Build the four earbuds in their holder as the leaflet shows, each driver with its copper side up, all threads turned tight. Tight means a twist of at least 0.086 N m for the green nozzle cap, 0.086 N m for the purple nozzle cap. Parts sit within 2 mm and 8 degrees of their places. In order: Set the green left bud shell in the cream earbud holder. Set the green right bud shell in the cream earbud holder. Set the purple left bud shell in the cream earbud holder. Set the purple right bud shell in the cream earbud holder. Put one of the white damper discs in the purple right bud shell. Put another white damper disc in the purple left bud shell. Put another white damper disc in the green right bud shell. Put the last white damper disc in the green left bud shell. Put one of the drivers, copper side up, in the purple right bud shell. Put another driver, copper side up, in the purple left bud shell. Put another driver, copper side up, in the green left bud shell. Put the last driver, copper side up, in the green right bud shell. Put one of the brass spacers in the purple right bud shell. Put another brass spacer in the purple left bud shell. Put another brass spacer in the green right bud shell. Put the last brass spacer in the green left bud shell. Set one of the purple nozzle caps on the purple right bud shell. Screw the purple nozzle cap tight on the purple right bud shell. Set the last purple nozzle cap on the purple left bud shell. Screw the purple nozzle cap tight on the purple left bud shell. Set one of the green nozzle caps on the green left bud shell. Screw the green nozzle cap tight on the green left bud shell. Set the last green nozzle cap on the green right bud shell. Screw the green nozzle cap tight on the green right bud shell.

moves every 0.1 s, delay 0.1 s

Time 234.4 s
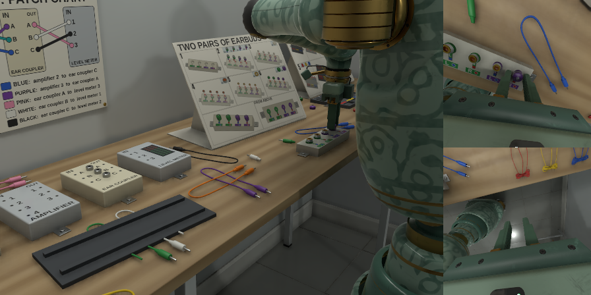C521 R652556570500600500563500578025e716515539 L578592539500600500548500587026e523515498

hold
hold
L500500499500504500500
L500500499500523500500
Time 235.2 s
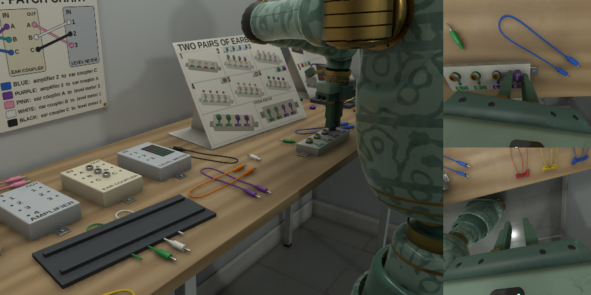C521 R652556570500600500563500578025e716515539 L578592539500600500587500549019e522519497

L500501499499555500500
L500501499499555500500
L501501499499555499500e500516496
L501501498499555500500
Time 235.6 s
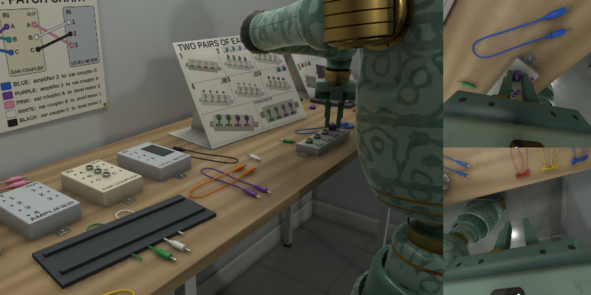C521 R652556570500600500563500578025e716515539 L578592539500600500595500468019e521524496

L500501498499555500500
L500501498499555500500
L500501498499555500500
L501501498499555500500
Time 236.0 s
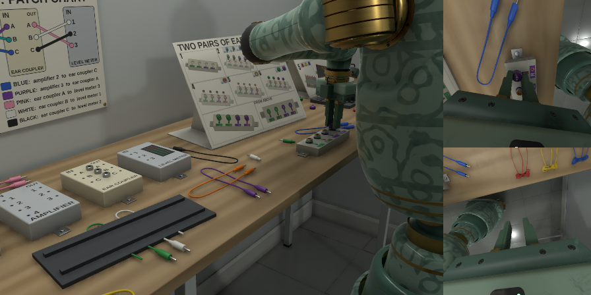C521 R652556570500600500563500578025e716515539 L578592539500600501540501408019e521530495

L501501498499554500500e502514496
L500501498498555500500
L500501498498555500500
L500501498499555499500
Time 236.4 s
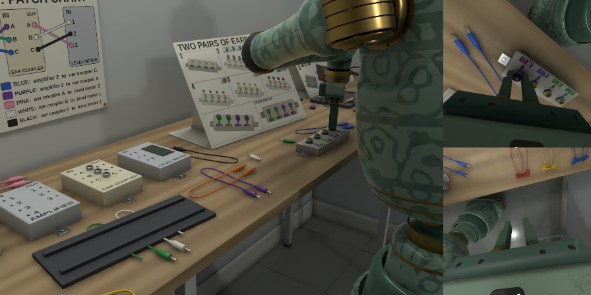C521 R652556570500600500563500578025e716515539 L578592540500600501458500409019e522535493

L500501497499555499500
L500501497499555500500
L500501498499555500500
L500501498499555500500e505513496
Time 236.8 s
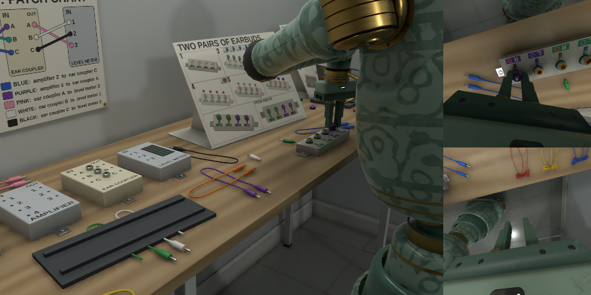C521 R652556570500600500563500578025e716515539 L578592540500600501405500470019e523539492

L500501498499555500500
L500502498499555500500
L500502498499555500500
L500502498499555500500
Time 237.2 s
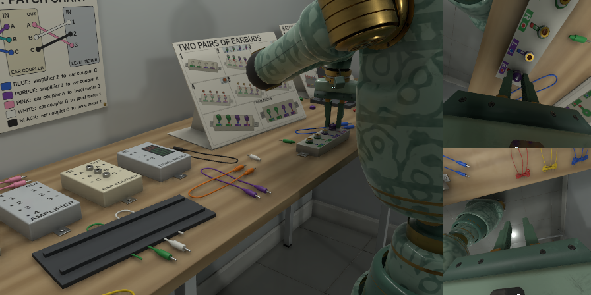C521 R652556570500600500563500578025e716515539 L579592540500600500414500551019e525543490

L500502498499551500500
L500502498499531500500
L500501498499511500500
hold
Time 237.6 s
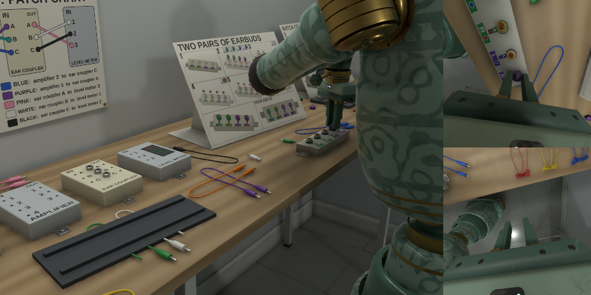C521 R652556570500600500563500578025e716515539 L578592539500600500465500594019e526546490

hold
L500501498500499500510
L500501498500499500507
hold
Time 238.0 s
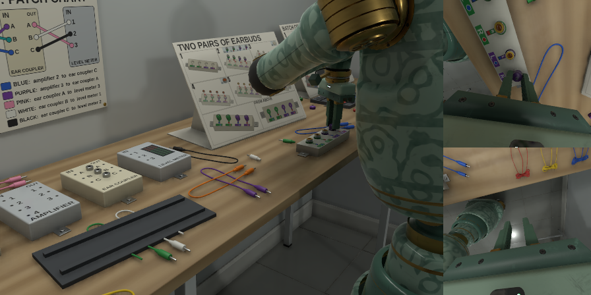C521 R652556570500600500563500578025e716515539 L578592539500600500467500594025e526546489

hold
L500500500500496500500
L500500500500476500500e500499501
L500499500500455501500
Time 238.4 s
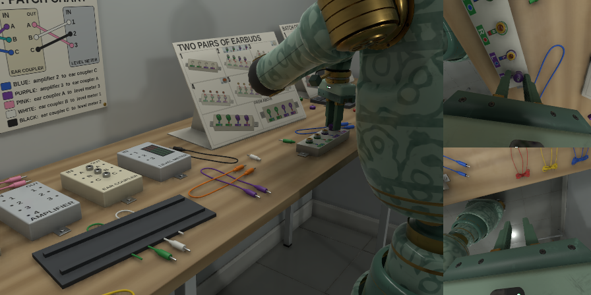C521 R652556570500600500563500578025e716515539 L578592539500600500465500594026e526546489

L500499500500446501500
L500500500501444500500
L500500499501444500500
L500499499500444500500e497493502
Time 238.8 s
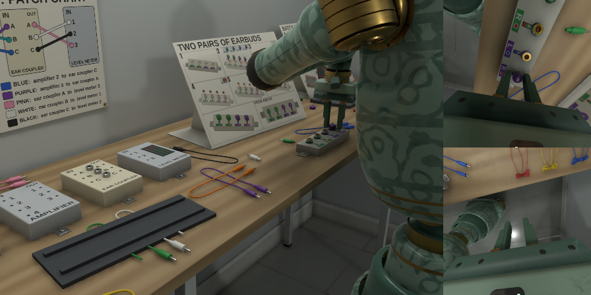C521 R652556570500600500563500578025e716515539 L578592539500600500410500544026e525543491

L500499500500444501500
L500500500500444501500
L500499500501444501500
L500499500501444500500
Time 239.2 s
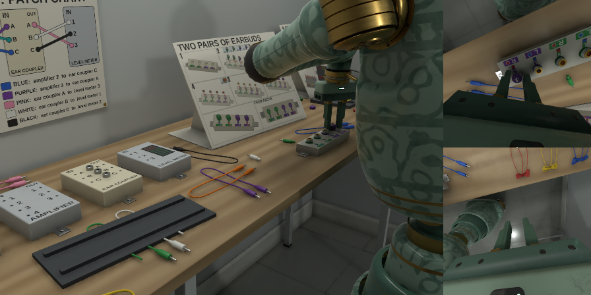C521 R652556570500600500563500578025e716515539 L579592539500600500408500461026e523539492

L500499499501444500500
L499500499500444500500
L500499500500444500500e499493502
L500499500500444500500
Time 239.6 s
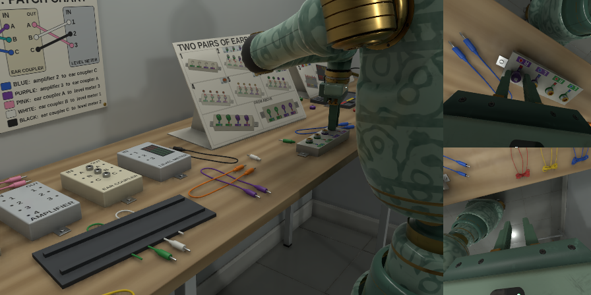C521 R652556570500600500563500578025e716515539 L578592539500600500469500405026e522534493

L500499500500444500500
L500500500500444500500
L500500500501444500500
L500499499501444501500
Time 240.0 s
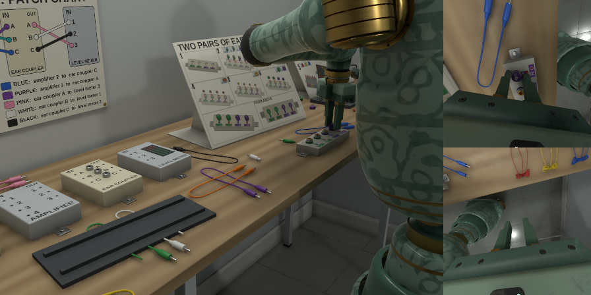C521 R652556570500600500563500578025e716515539 L578592539500600500551500414026e522530495

L500499499500444500500
L500499500500444500500
L500499500500444500500
L500499500500445500500
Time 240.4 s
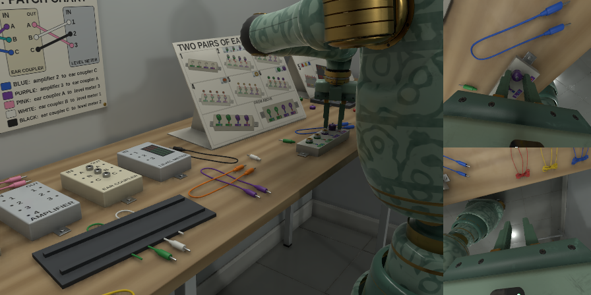C521 R652556570500600500563500578025e716515539 L578592539500600500598500482026e522524496

L500499499501445500500
L500499500501444500500
L500499500500444500500
L500499500500448500500e502491502
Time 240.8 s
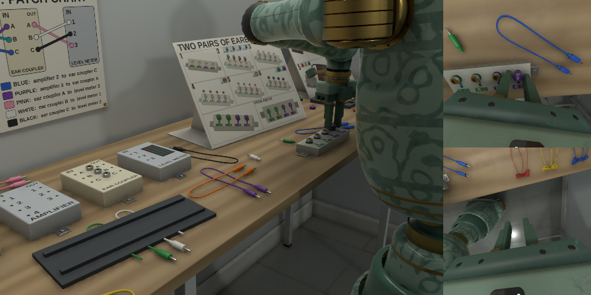C521 R652556570500600500563500578025e716515539 L578592539500600500578500562026e522518497

L500499500501468500500
L500500499500489500500
hold
hold
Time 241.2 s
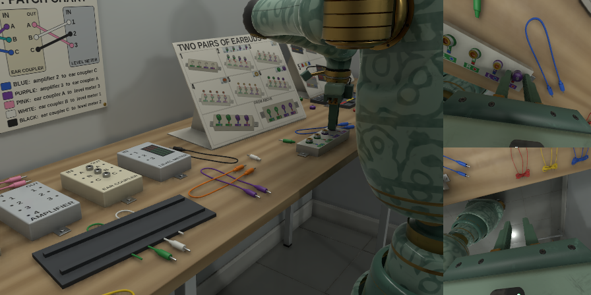C521 R652556570500600500563500578025e716515539 L578592539500600500539500592026e523515498

L500499499500500500484
hold
L500500500
hold
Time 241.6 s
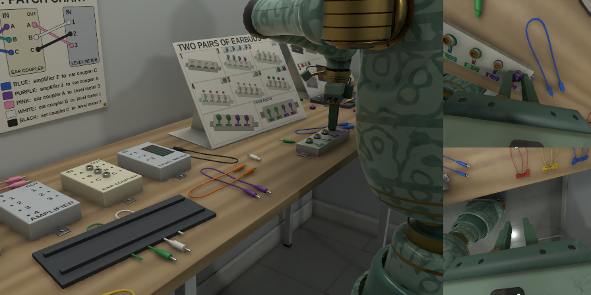C521 R652556570500600500563500578025e716515539 L578592539500600500538500592020e523515498

L500500499500504500500
L500500499500523500500
L500500499500544500500
L500500500500553500500
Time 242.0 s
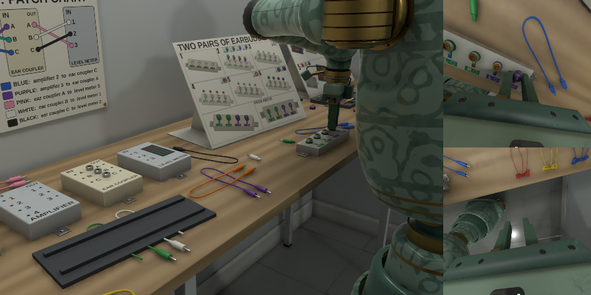C521 R652556570500600500563500578025e716515539 L578592539500600500560500580020e522518497

L500500500499554500500
L500500499499554500500
L501500499499554499500
L501500499499554499500
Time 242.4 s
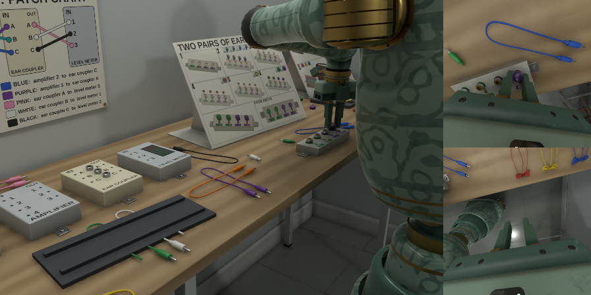C521 R652556570500600500563500578025e716515539 L578592539500600500599500511020e522523496

L501500499499554500500
L501500499500554500500
L501500499500554499500
L501500498499554499500
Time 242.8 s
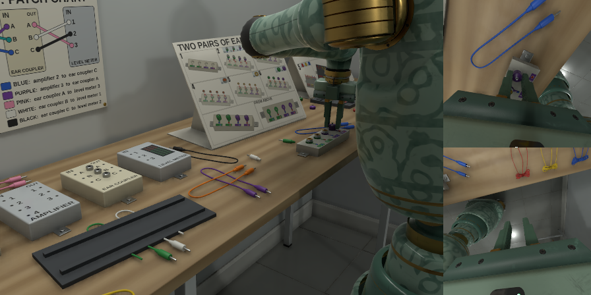C521 R652556570500600500563500578025e716515539 L578592539500600501575501434020e521528495

L501500498499554500500e502514497
L501500498499554500500
L501500498499555500500
L501500498499555500500
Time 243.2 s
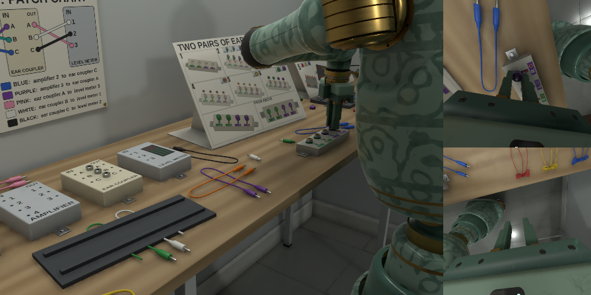C521 R652556570500600500563500578025e716515539 L578592540500600500513500401019e522532494

L501500498499554500500
L501500498499554499500
L501500498499554499500
L500500498499554500500e504512496
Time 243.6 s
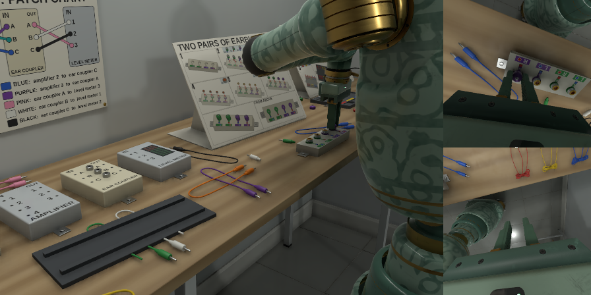C521 R652556570500600500563500578025e716515539 L579592540500600500436500423019e523536493

L500500498499554500500
L500500498499554500500
L500501498499555500500
L500501498499555500500
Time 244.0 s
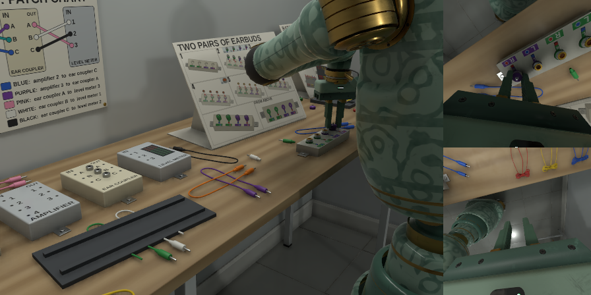C521 R652556570500600500563500578025e716515539 L579592540500600500400500495019e524541491

L500500498499554500500
L500500498499554500500e504511496
L501501499499551499500
L501501499499531500500
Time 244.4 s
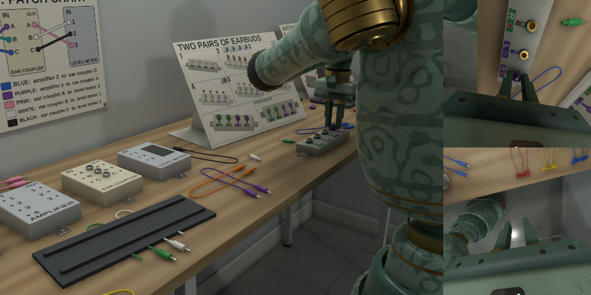C521 R652556570500600500563500578025e716515539 L579592539500600500429500570019e526545490

L501500499500511500500
hold
hold
L500500499500499500510
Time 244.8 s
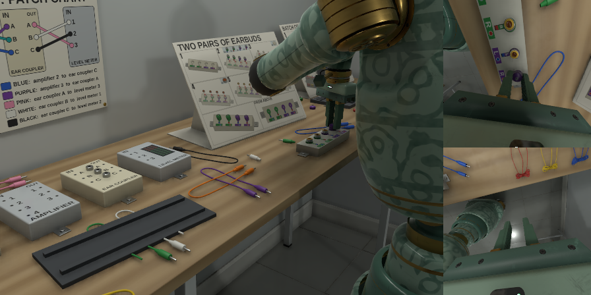C521 R652556570500600500563500578025e716515539 L579592539500600500451500587019e526546490

L500500499500500500507
L500500499500496500500
L500500499500477500500
L500500500500457500500
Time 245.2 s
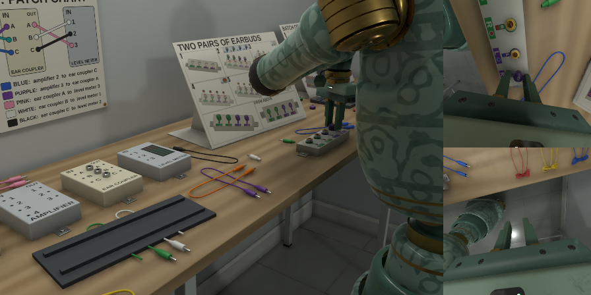C521 R652556570500600500563500578025e716515539 L579592539500600500449500586026e526546490

L500499500500447500500
L500499500501446501500
L500500500501446501500
L499499500500446500500e497494502
